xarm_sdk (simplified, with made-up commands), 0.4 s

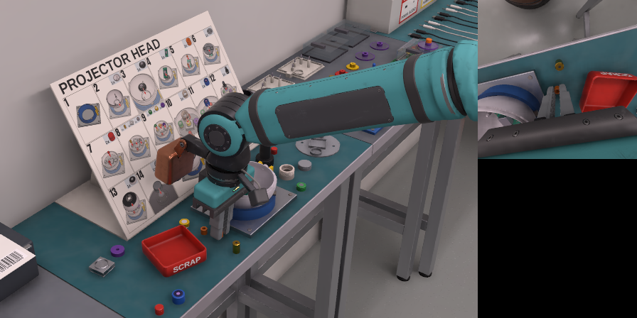R 619 150 19, 10 1 -99, -11 99 0, 10. Camera -72 837 803, 57 -61 -55, -73 -69 1
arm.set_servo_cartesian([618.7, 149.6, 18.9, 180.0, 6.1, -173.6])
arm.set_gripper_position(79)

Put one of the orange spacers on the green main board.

arm.set_servo_cartesian([624.2, 141.3, 81.4, 179.9, 6.1, -173.6])
arm.set_gripper_position(0)
